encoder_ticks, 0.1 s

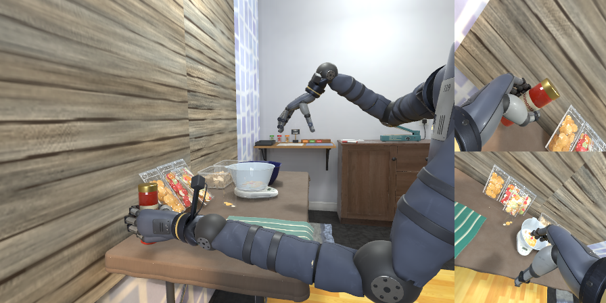R joints 52 73 -26 119 -109 89 -145, 486 -358 293, 0 0 -100, 100 0 0, 96, tips 15 -12 123, 21 106 124, 4 106 125, -13 107 122, -28 104 102. L joints 24 -3 0 72 19 -8 66, 748 154 115, 75 -65 -5, -66 -76 -2, 41, tips 15 -18 124, 20 -74 125, 4 -74 125, -13 -76 121, -28 -88 110. Torso joints 608. Camera 256 674 337, 45 -89 -12, -90 -44 -3
2642,2876,1751,3405,803,3066,403,96,15,-12,123,21,106,124,4,106,125,-13,107,122,-28,104,102,2320,2017,2047,2871,2261,1953,2802,41,15,-18,124,20,-74,125,4,-74,125,-13,-76,121,-28,-88,110,608

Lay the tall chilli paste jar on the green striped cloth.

2640,2878,1751,3406,804,3064,404,96,15,-12,123,21,106,124,4,106,125,-13,107,122,-28,104,102,2281,2016,2027,2970,2153,1856,2851,26,18,-49,116,20,-55,120,4,-65,122,-12,-72,121,-28,-89,110,608
